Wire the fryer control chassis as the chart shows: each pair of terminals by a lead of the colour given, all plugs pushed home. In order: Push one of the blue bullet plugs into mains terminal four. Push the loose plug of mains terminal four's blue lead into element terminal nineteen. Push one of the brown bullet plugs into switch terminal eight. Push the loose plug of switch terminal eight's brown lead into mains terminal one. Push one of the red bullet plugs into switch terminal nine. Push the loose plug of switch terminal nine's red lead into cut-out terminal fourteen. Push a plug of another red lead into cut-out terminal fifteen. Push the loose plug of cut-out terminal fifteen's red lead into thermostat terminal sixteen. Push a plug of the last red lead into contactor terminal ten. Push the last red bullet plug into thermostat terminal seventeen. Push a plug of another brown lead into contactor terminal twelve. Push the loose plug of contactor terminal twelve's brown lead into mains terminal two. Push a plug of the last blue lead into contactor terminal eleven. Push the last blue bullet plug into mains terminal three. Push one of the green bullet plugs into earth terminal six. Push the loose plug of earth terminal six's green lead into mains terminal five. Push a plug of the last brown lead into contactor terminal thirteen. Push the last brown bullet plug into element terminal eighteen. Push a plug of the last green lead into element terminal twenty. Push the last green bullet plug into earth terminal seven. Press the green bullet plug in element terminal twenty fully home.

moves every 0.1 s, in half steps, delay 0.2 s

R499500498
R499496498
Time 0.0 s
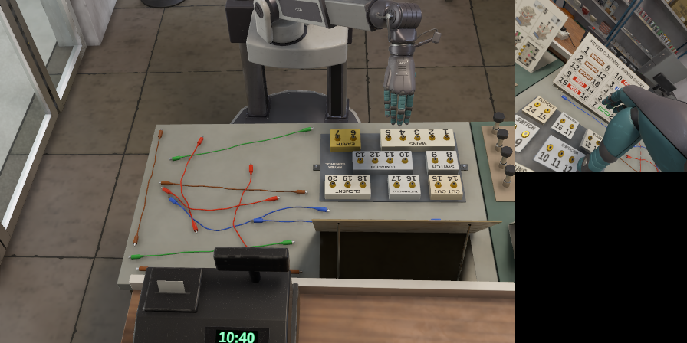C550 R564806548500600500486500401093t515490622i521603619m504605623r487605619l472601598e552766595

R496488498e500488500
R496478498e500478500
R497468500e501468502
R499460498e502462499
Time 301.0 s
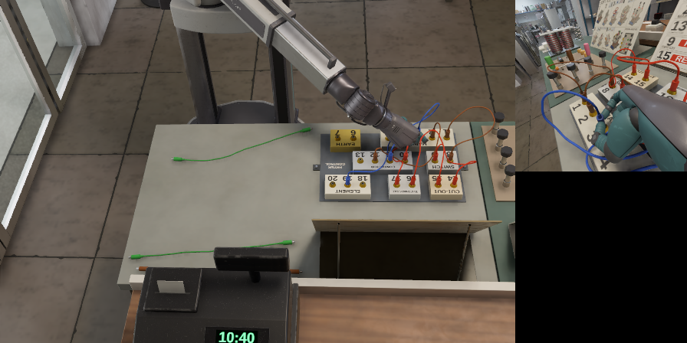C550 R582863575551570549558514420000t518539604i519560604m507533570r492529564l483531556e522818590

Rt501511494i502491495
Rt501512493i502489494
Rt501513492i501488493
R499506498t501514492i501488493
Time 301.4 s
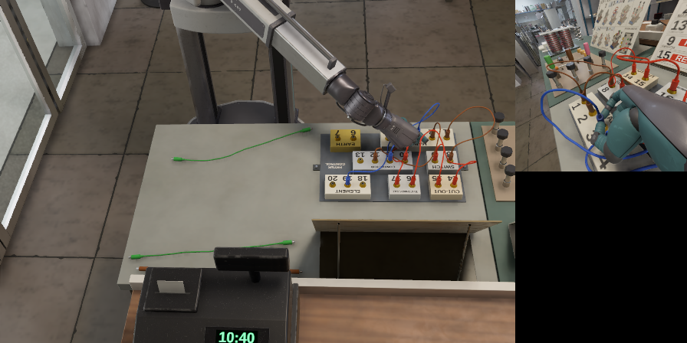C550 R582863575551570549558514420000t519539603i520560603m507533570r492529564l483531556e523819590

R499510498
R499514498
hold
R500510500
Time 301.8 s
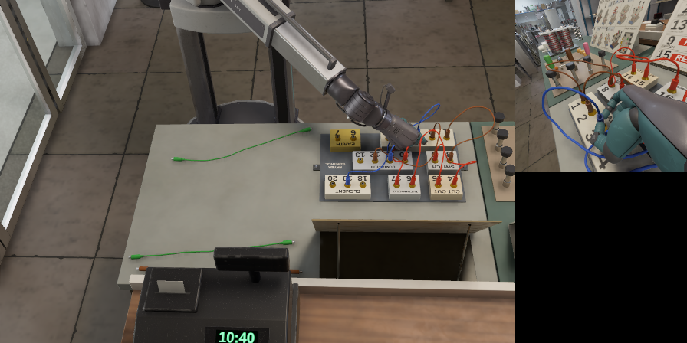C550 R582863575551570549558514420000t519538604i519559603m507533570r492529564l483531556e522819589

hold
hold
R500506500m500500501l500500501
R501504502500500503500t499508495i501494497m500500503r500500503l500500502
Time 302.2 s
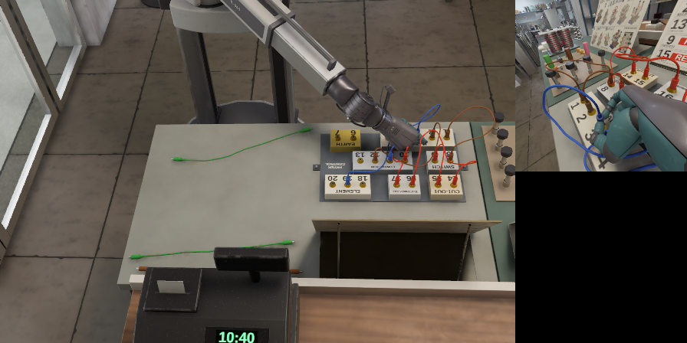C550 R582864575551570549558514419000t520538604i519559602m507533570r492529564l483531556e522820589

R501502502493498511500t498498499i499502501m500502508r499501510l500500507
R503498503488496517500t498492501i499506502m499503514l500501512
R501498502492498515500t498491502i499507503m499503512r500501507l500501507
Rt499492502r500501504
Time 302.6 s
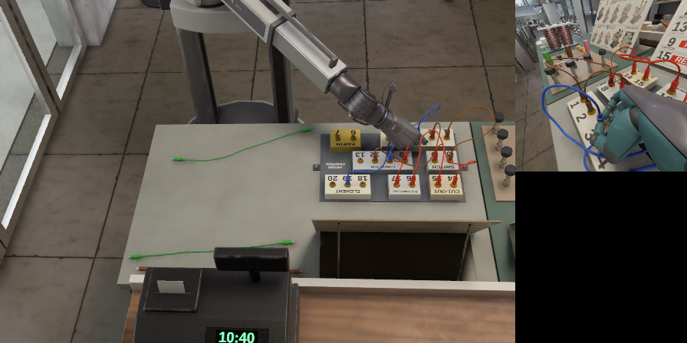C550 R582864575547575547558514419000t519537603i519560603m507534575r492529570l482531561e524818590

Rt499495500m500501503r500501503l500501502
Ri499500500m500501502r500501503l500501505
Ri500499500r500501503
Rt499500500
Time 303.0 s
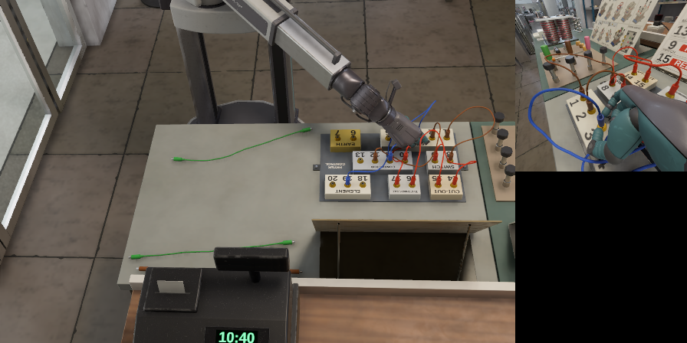C550 R582864575543578545557515419009t517528604i518566605m506536585r491530576l482532567e526815591

Rt500499500
R500498500t500504500i500496499
R504496499498500501500t500505500i500495499
R504496499i500495499r500500501
R502496499500500497500t500503500i501495499
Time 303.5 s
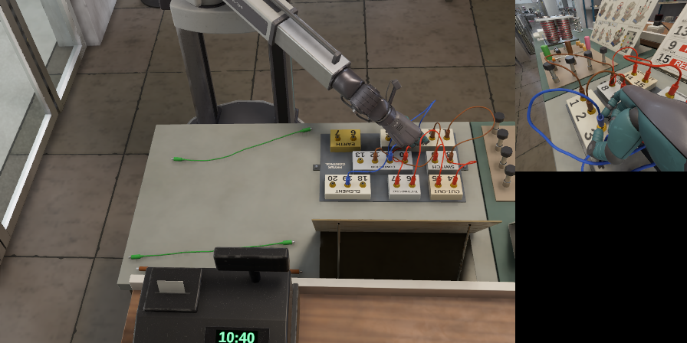C550 R582864575543578545557515419008t517528604i518565605m506536586r492531577l482532570e526815591

Rt500503500i501495499
Rt500503500i501495499
Rt500500499i500498499
R497500500t501511494i502489493m500499498r500499497l501499498
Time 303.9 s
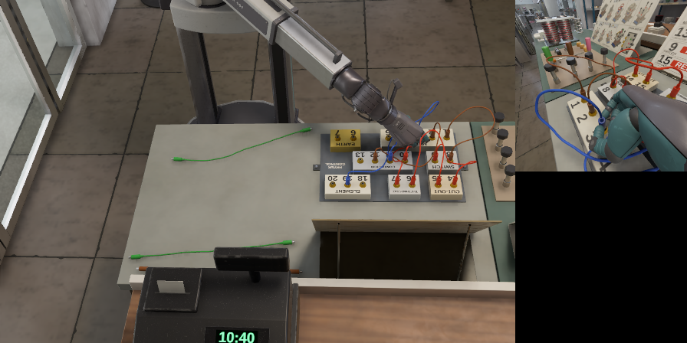C550 R583863575543578545557515419000t517533604i519559604m506536586r492531578l482532571e527815591

Rt503521487i505481485m500498496r500499496l501499496
Rt503526483i505478481m500498496r500499496l502499496
R499498498502500499500t504525483i505478481m500498496r500499496l502499496
Rm501498496r500499496l502500496
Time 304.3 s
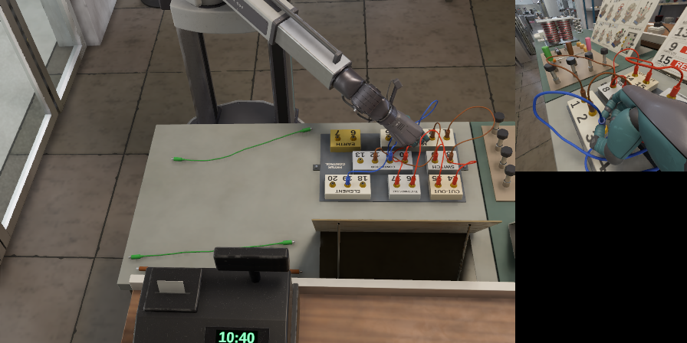C550 R583863575543578545557515419000t517534604i520556603m506536585r492531577l482532569e527815591

R497500500502500499500t503523484i505479482m501499496r500499496l501499496
Rt503519487i504482485m500499496r500499496l501499496
Rt502515491i503485489m500499496r500499496l500499496
Rt502515490i503484488m500499496r500499496
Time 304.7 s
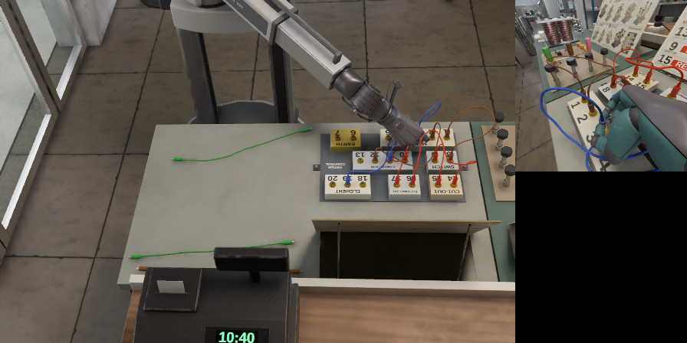C550 R583863575544578545557515420000t517536604i519557604m507533579r492529572l484531563e526815591

Rt503519487i504481485m500499496r500499496l500500498
R499510498t503521485i505479483m500499496r500500496l501501498
R497520500t503523482i505478480m500500496
R497526500t503524482i505477479r500500497l500501499
R497530500m500501498r500500497
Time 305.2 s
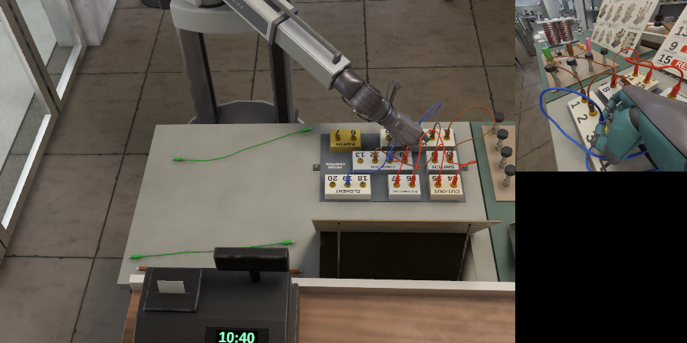C550 R583863575544577546557515419000t518536604i519557604m507532573r492528567l483530558e526815591

R496528501i505477481
hold
hold
R496512501
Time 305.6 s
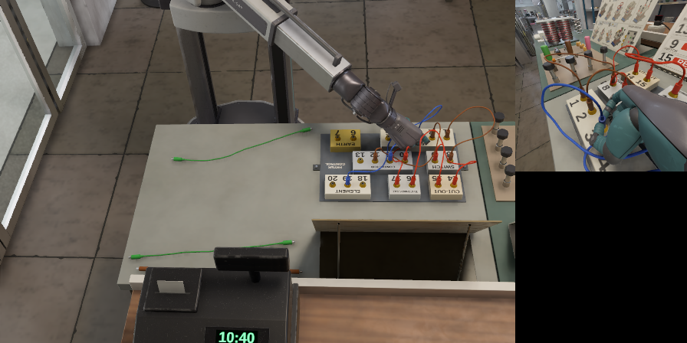C550 R583865575544578545557514419000t520536603i520556603m507533570r492528564l483531556e527817591

R496504501
R496502501
hold
hold
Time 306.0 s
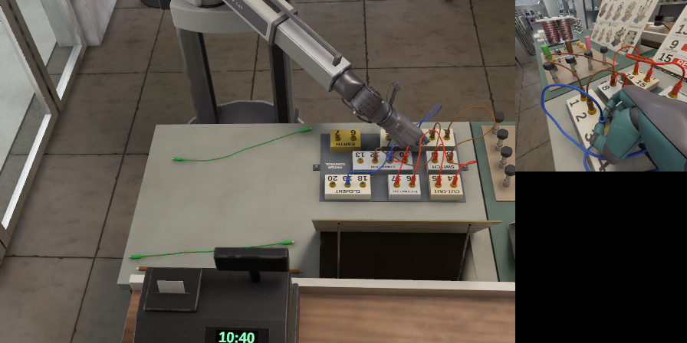C550 R583865575544578545557515419000t519537604i520557603m507533570r492528564l483531556e527817591

R497506500t502524483i505477480
Rt501518488i503483487m500500504r499501502l500500502
R494506499t499504496i500497497m500501511r499501506l500500505
Rt498493500i498509501m499503511r499502512l500501510
R496506498t498491501i498510502m499503509
Rt498490501i499510502r500502506
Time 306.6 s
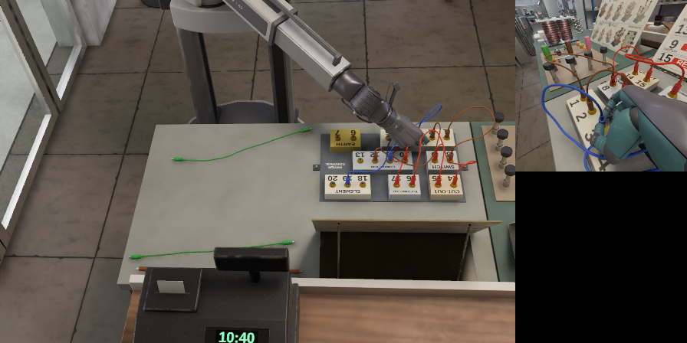C550 R583865575544578545557515419000t519537604i519558604m507533575r492529567l483531558e526817591

Ri499504501m500501503r500501504l500500503
Rt500497500m500501503r500501503l500501505
Rt500499500i500499500
Rt499498500i500501500
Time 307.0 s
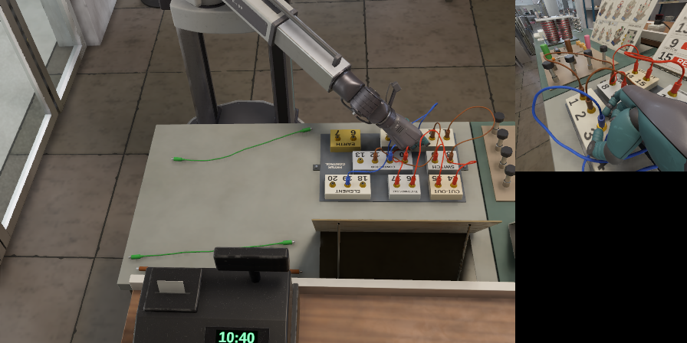C550 R583865575543578546558515420011t517527604i518568605m506536584r491531577l483532567e526817591

R489490493499502498500t499497500i500502500m500500501
R479472484497504497500m500500501
R472448479495506494500
R469426479494506492500r500500499
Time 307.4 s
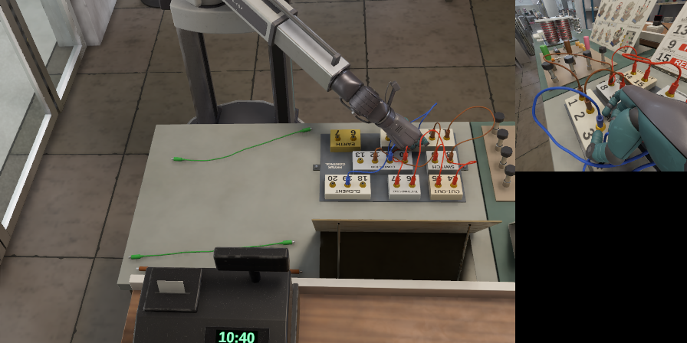C550 R581864574544578545557514419015t517524604i517569606m506536586r491532579l482532570e525817591

R475408482489502493500t499501499
R484398487483500496500t499502499r500499498
R483402488479500497500t500502499
R470408486477500498500t501502500
